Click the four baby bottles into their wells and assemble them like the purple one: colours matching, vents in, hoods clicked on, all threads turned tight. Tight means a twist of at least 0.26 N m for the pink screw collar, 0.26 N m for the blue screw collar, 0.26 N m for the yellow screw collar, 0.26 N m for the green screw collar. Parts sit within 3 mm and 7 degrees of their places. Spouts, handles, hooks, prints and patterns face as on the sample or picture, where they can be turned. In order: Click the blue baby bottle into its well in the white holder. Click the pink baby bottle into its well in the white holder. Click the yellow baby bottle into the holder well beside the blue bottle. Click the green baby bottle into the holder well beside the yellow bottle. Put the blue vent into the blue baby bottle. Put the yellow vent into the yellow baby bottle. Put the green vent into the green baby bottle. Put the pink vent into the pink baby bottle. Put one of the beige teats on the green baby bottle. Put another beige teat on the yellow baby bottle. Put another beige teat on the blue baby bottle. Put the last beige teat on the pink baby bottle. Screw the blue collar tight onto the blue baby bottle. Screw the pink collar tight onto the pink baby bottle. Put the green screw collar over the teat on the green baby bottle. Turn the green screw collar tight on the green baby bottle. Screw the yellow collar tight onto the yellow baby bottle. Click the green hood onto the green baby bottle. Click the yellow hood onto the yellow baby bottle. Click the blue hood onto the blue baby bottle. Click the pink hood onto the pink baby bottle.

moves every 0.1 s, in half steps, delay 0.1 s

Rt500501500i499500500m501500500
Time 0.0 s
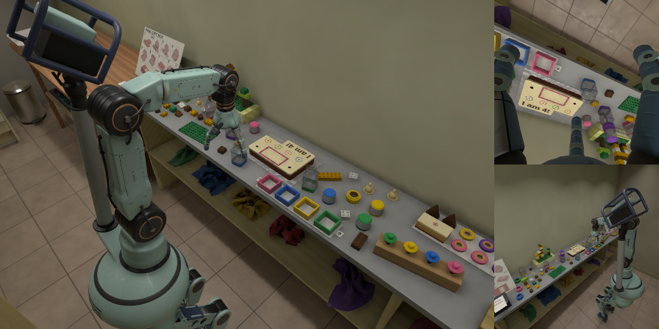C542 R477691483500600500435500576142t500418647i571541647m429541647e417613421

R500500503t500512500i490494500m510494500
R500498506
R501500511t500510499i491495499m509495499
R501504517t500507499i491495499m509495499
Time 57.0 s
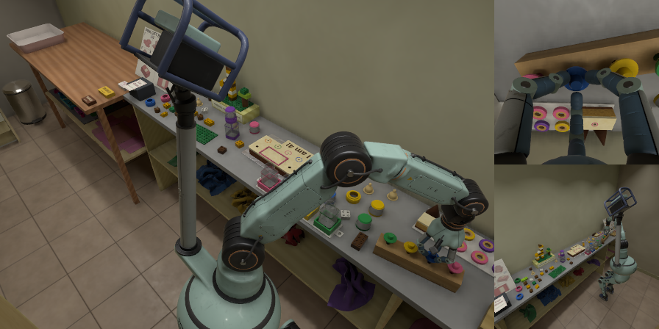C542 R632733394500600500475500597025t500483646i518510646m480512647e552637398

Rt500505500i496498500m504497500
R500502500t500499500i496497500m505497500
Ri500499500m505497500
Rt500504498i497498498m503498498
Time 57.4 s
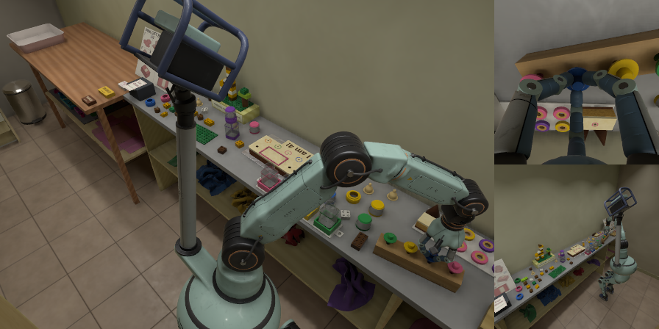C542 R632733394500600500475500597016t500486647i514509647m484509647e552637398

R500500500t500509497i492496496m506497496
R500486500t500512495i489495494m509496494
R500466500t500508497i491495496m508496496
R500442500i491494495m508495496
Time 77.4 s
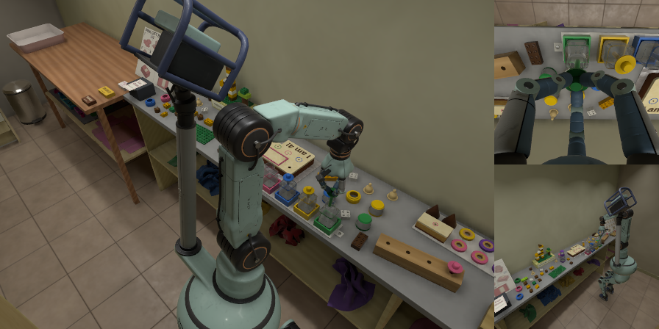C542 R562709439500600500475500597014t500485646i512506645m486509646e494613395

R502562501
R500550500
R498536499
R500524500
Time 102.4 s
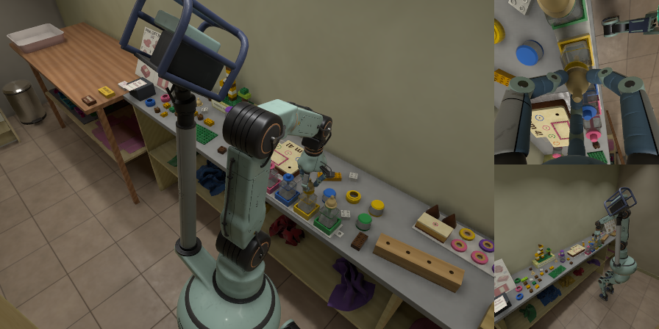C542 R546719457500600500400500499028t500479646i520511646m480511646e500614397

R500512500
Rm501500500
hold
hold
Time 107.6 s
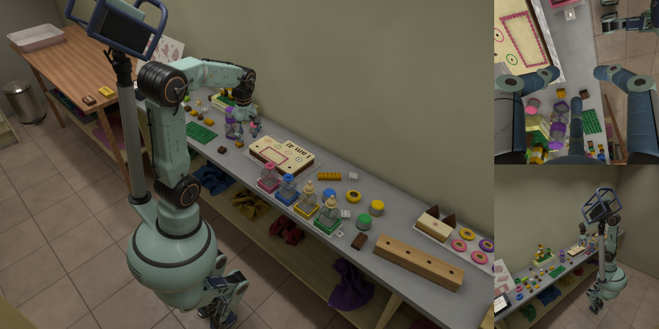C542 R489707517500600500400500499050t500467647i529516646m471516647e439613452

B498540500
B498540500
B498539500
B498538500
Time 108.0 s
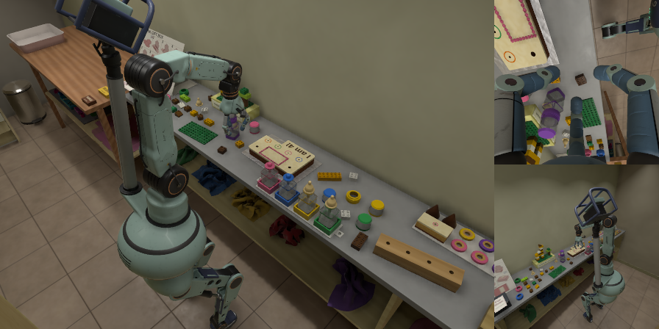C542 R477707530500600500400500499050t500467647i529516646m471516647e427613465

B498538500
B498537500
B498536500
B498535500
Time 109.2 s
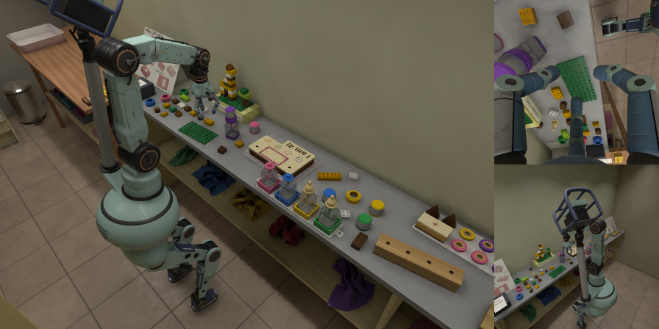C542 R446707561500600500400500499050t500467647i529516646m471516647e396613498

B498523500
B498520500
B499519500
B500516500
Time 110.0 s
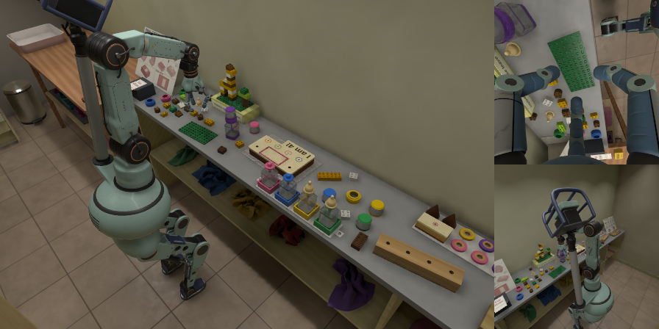C542 R435707573500600500400500499050t500467647i529516646m471516647e384613510

B500506500
B500505500
hold
hold
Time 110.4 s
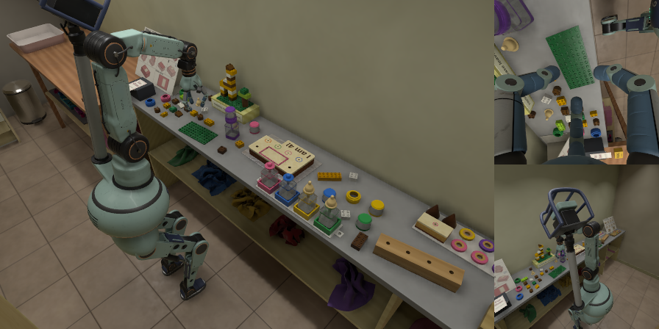C542 R432707576500600500400500499050t500467647i529516646m471516647e382613512

hold
hold
hold
R502498501500504500500
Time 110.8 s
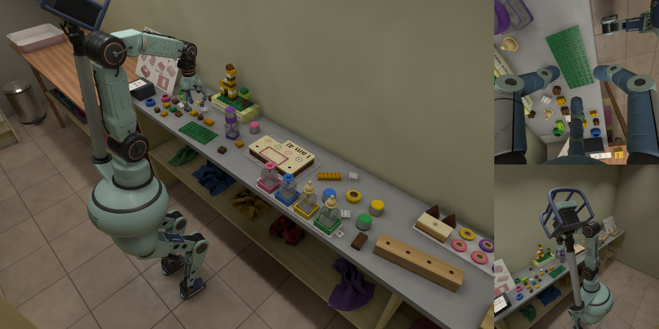C542 R432707576500600500400500499050t500467647i529516646m471516647e382613512

R510490506500520500500
R522482514500536500500
R543476526500550500500
R561470536500560500500
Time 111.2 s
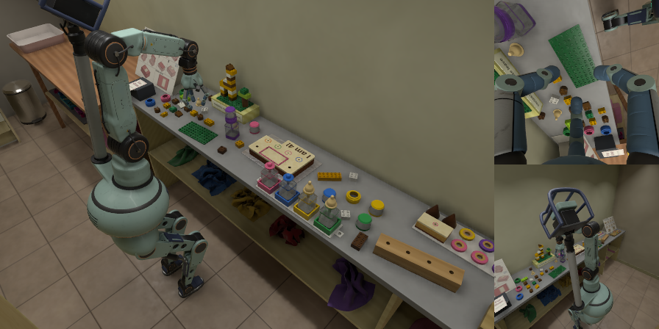C542 R433705577500600500400500510050t500467647i529516646m471516647e383613513

R574466542500568500500
R582466546500574500500
R585470549500578500500
R585476549500582500500
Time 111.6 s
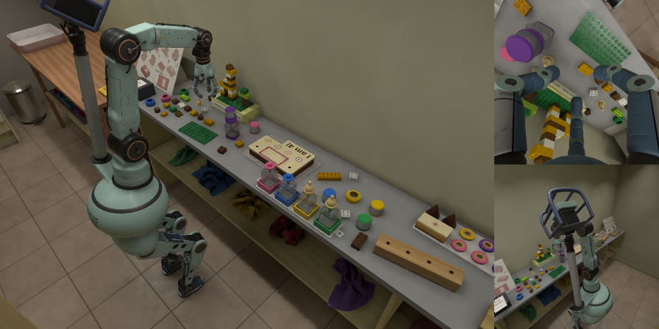C542 R450698586500600500420500560050t500467647i529516646m471516647e392616524

R577496545498584499500
R567518539500584497500
R552542531501584498500
R539564522501584498500
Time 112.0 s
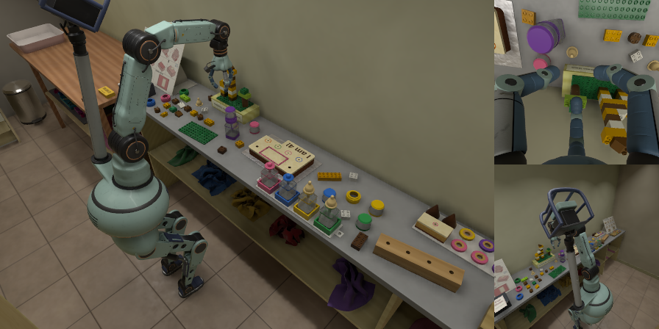C542 R465696595500600499464500593050t500467647i529516646m471516647e405622536

R524586515501580498500
R513598509500576500500
R506600502500568500500
R502602501501560498500
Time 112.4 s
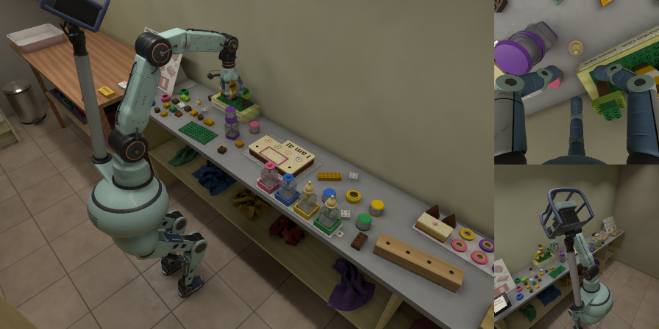C542 R473714600499600500531501595050t500467647i529516646m471516647e412628543

R500594500501550498500
R498582499500538500500
R500560500500520500500
R500538500
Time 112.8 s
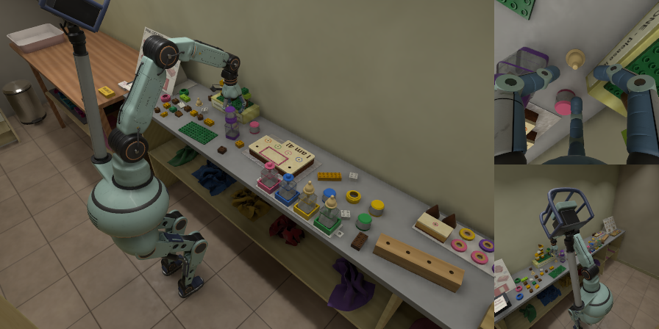C542 R473735600499600500565501576050t500467647i529516646m471516647e417632547

R500518500
hold
R500500500
hold
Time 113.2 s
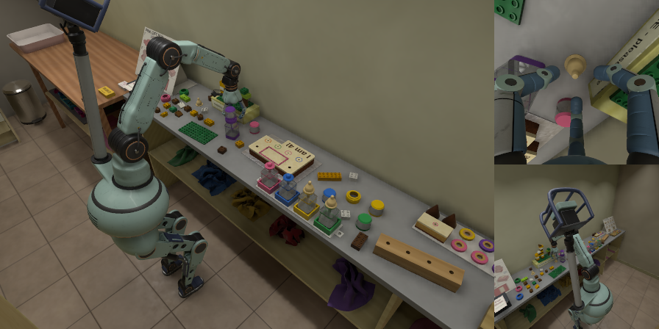C542 R473740600500600500566500575050t500467647i529516646m471516647e418634548

R500502500t500505500i496498500m504498500
R500512497
R501526496t500505500i496498500m504498500
R500540497t500505500i496498500m504498500
R500550497t500505500i496498500m504498500
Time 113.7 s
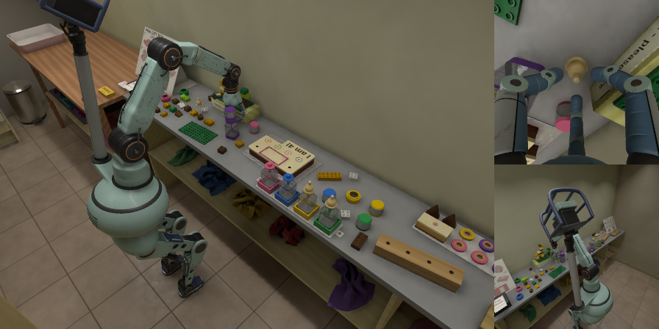C542 R473744599500600500566500575040t500473647i525514646m475514647e419634549

R498544499t500505500i496498500m504497500
R500528500t500505500i496498500m504497500
R500514500t500505500i496498500m504497500
R500504500t500505500i496497500m505498500
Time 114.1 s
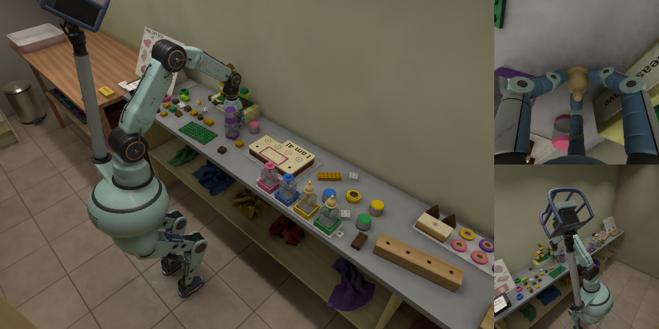C542 R473752599500600500566500575029t500479647i520512646m480511647e422638551

Rt500500499i499499499m502500499
Rt500500499
hold
hold
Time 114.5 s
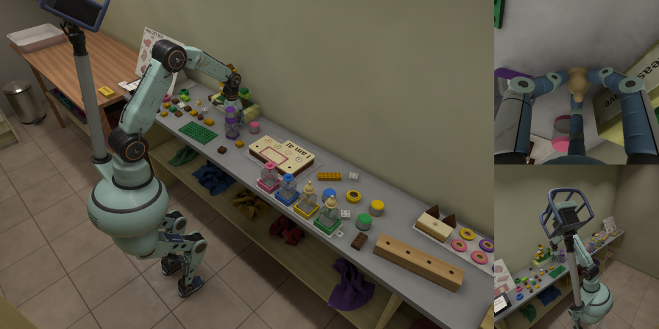C542 R473752599500600500566500575028t500480646i520512646m481511646e422638551

R500482500i499500500m501499500
R500462500
R500436500
R500414500
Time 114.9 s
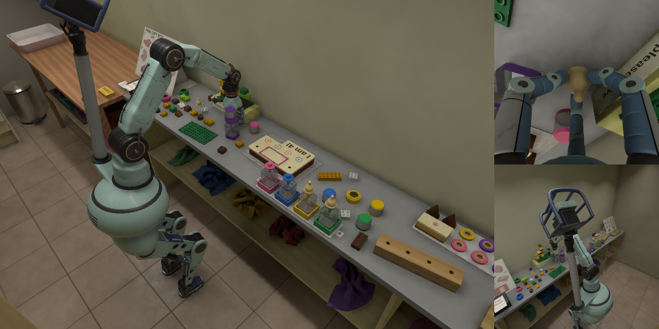C542 R473747599500600500566500575028t500480646i520512646m480511647e421636550

R500398500
R501394498
R502390494500500500500
R505392488
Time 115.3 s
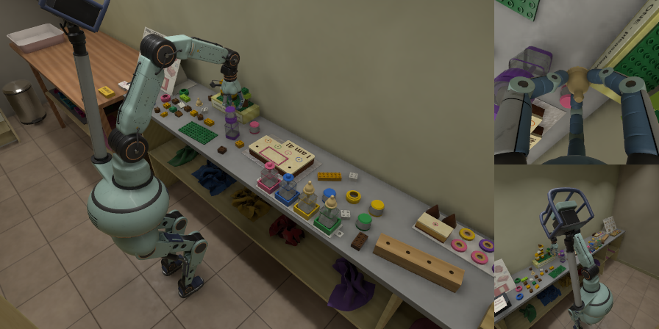C542 R473724599500600500566500575028t500480646i520512646m480511647e415630544

R511402475
R518418460
R527436444
R533454428
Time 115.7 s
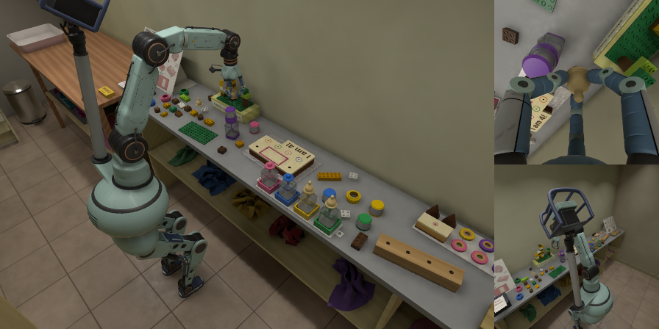C542 R476704592500600501566500575028t500480646i520512646m480511647e410625538

R539474415
R544488406
R546502400
R546508400
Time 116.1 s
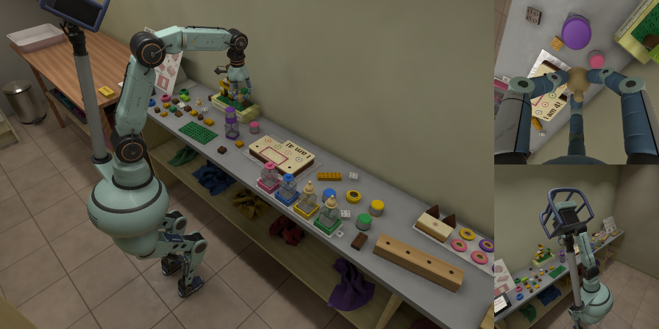C542 R485699573500600501566500575028t500480646i520512646m480511647e409623532

R547512398
R547514398
R547514398
R546512400
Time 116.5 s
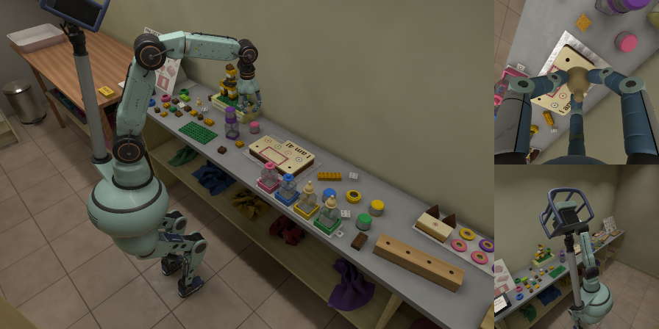C542 R495701550500600501566500575028t500480646i520512646m480511647e412623527

R546512403
R547514401
R546514400
R545512401
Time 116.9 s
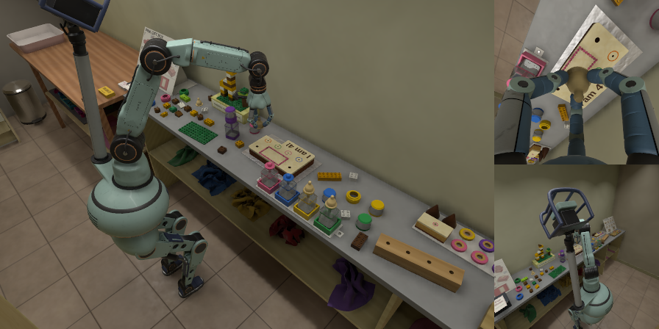C542 R504704531500600501566500575028t500480646i520512646m480511647e419625522

R545512401m501499499
R546514400
R547514398
R547514398
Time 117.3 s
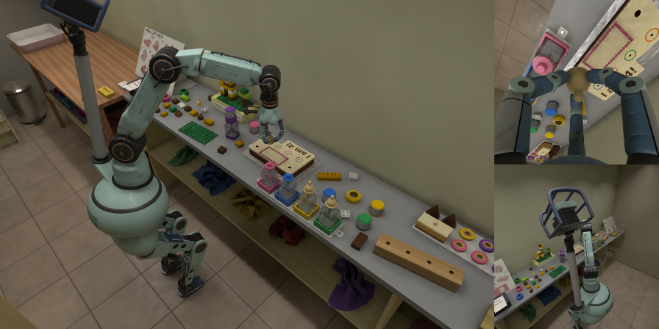C542 R515707506500600501566500575028t500480646i520512646m480511646e428630515

R546514400
R546514403
R542518410
R535524425
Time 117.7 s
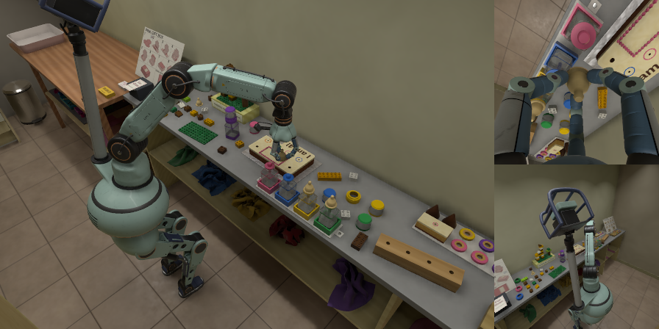C542 R525710484499600500566500575028t500480646i520512646m480511646e440639505

R523528449
R512528474
R505518491
Rm501500500
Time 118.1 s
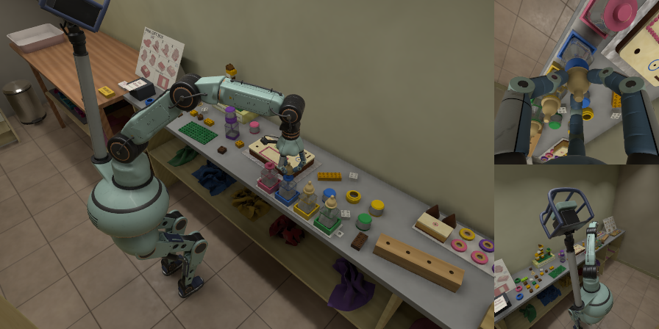C542 R529716474500600500566500575028t500480646i520512646m480511646e446646498

Ri498499499
hold
R499502502
R499512502i499499500
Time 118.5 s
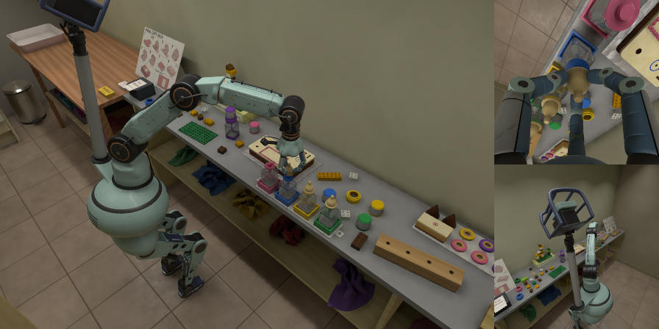C542 R529716474500600500566500575028t500480646i520512646m480511647e446646498

R500524500
R500528500
R500526500
R500514500
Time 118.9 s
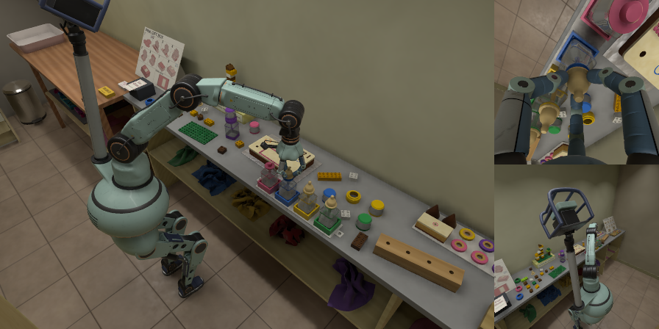C542 R529721474500600500566500575028t500480646i520512646m480511647e446647498

hold
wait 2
R500498500i499500500m500499500
Rt500499500i501501500m499501500
Rt500496500i503502500m497502500
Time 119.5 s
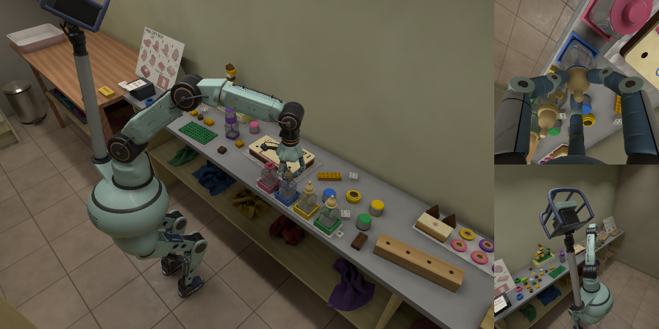C542 R529722474500600500566500575028t500480646i520512647m480511647e447647498

Rt500494500i505503500m495503500
R500498500t500489500i507504500m492504500
R500484500
R500468500
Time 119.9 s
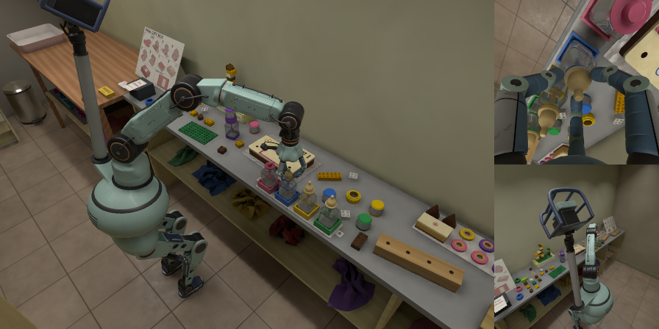C542 R529721474500600500566500575044t500470646i526515647m474515647e447647498

R497454500m499501500
R496446505i501500500
R485456524500498500500
R472474545
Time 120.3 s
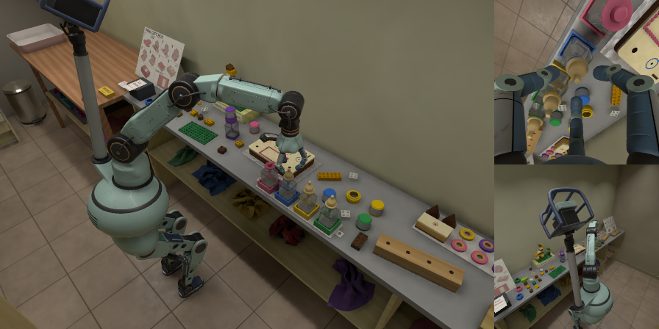C542 R528711475500600500566500575049t500467646i528516647m472516647e445645498

R460486568500498500500
R450494583
R445496592500498500500
R445496592
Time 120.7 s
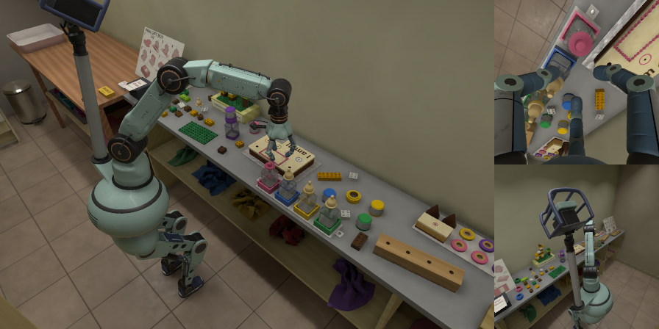C542 R519709491500600500565500576049t500467646i528516647m472516647e436635506

R445498592502496501500
R445498592
R446498591502498501500
R446498591502498501500
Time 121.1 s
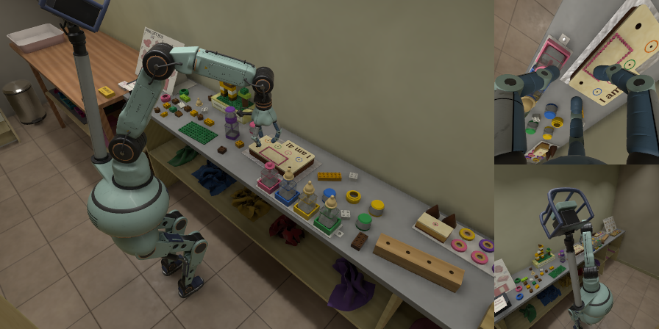C542 R507708512501600500564500577049t500467646i528516647m472516647e423627516

R446498591
R445498592502496501500
R445496592
R444496594500496500500
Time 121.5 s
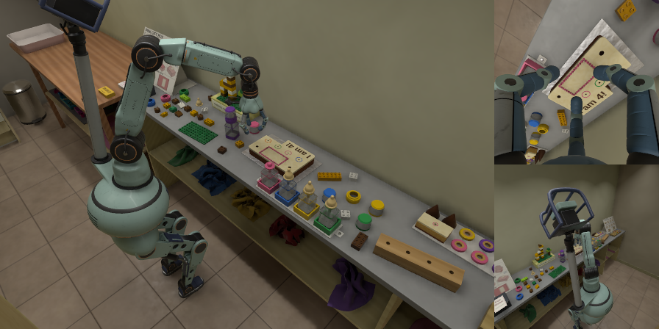C542 R497708529500600500562500578049t500467646i528516647m472516647e413622521

R443498591
R445498590502498501500
R446498591502496501500
R445498592
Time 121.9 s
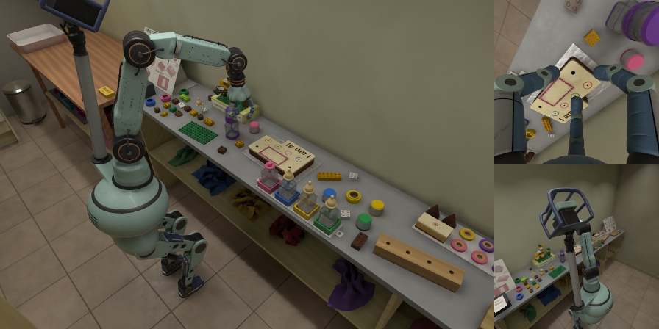C542 R483707552501600499560500580049t500467646i528516647m472516647e405619525

R445498595502498501500
R445498592502496501500
R445498592
R445498592502496501500
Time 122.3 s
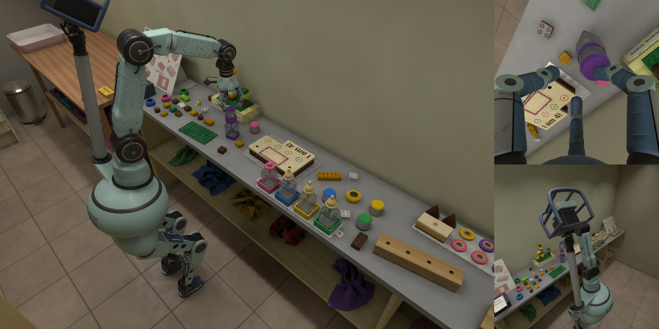C542 R471707573501600499558500581049t500467646i528516647m472516647e401618527

R446498591
R446498591502498501500
R446498594502496501500
R445498595
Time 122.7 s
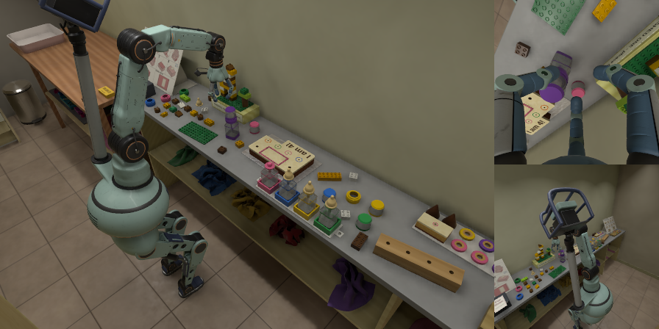C542 R459706593501600499556500583049t500467646i528516647m472516647e400620532

R445498592502498501500
R446498591502496501500
R445498592
R445502592502498501500
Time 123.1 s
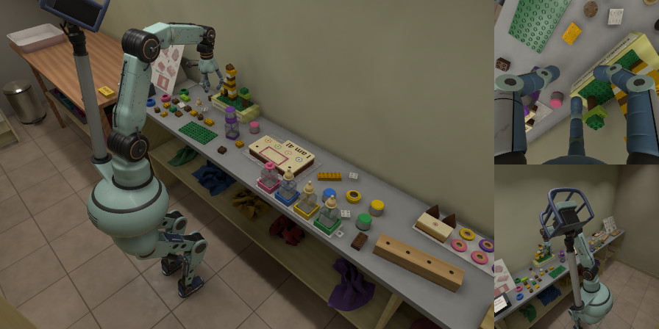C542 R447706614500600499554500584049t500467646i528516647m472516647e402623541

R445506592502498501500
R446512591503496500500
R449522588
R450532583500498500500
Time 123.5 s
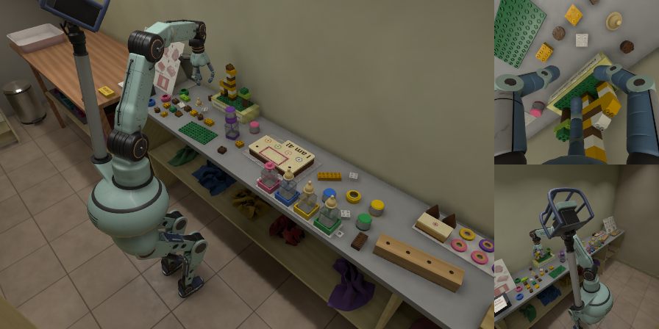C542 R435707634500600500552500585049t500467646i528516647m472516647e402629554

R455546577500498500500
R460558568502498501500
R469570552502498501500
R476578540503498500500
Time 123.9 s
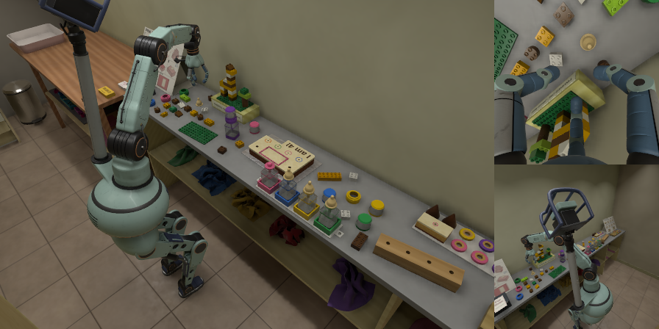C542 R425719651500600499551501586049t500467646i528516647m472516647e401639568

R484582528503498500500
R490580518
R495562509500498500500
R497542503
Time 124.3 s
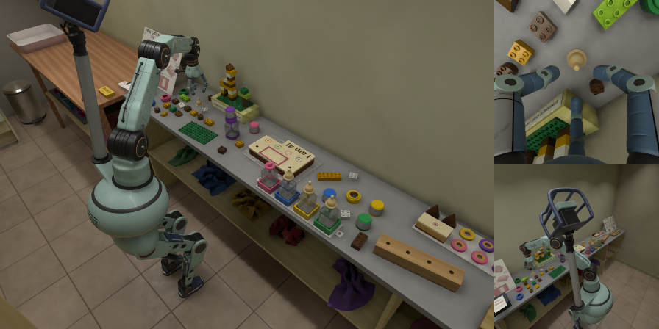C542 R422736656500600500550500586049t500467646i528516647m472516647e401646575

R500518500
R501506498
hold
hold
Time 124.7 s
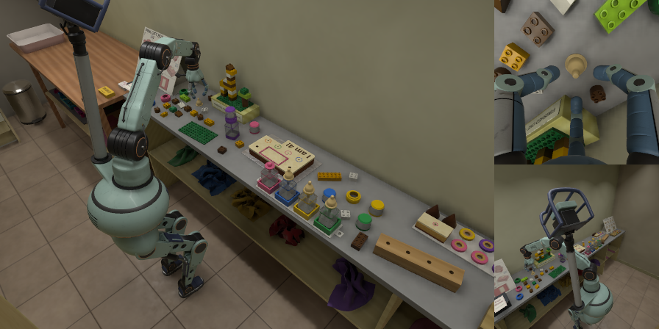C542 R422740656500600500550500587049t500467646i528516647m472516647e401648577

R500512500t500504500i496498500m505498500
R500528497
R500542497t500504500i496498500m505497500
R501548498t500504500i496497500m504497500
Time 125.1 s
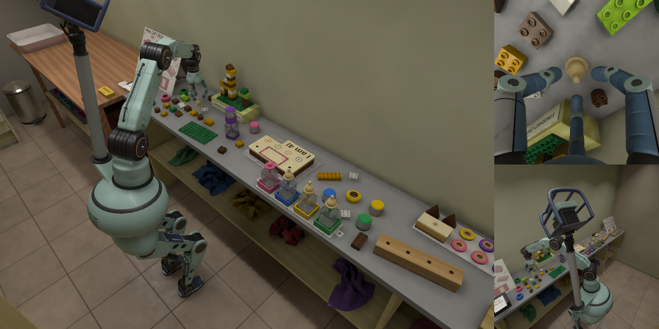C542 R422744656500600500550500587042t500471646i525515647m476515647e401649578

R500542500t500504500i496497500m504497500
R500530500t500504500i496497500m505497500
R500516500t500504500i495498500m505497500
Rt500504500i495498500m505497500
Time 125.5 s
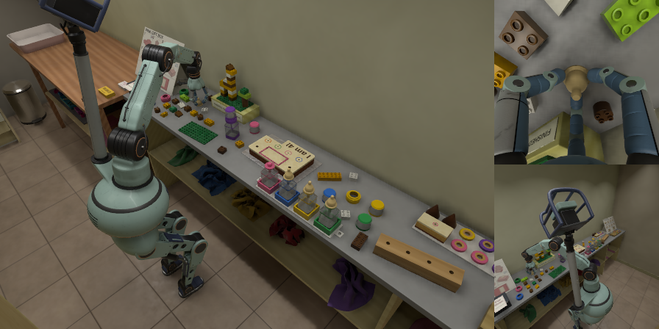C542 R422752656500600500550500587031t500476646i521512647m481511647e402652580

Rt500504500i498499500m502499500
Rt500500499i499499499m502499499
hold
hold
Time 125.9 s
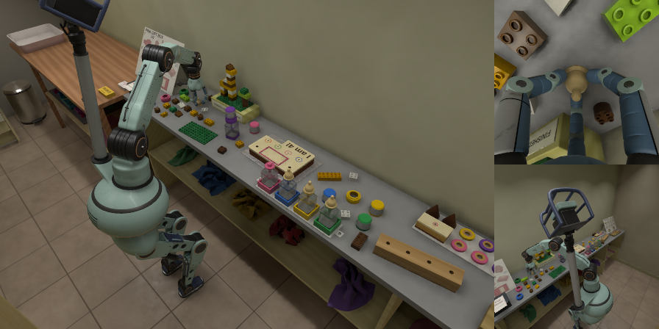C542 R422752656500600500550500587028t500477646i520511647m482510647e402652580

R500482500t500501500
R501462498m501500499
R502436494
R505418488
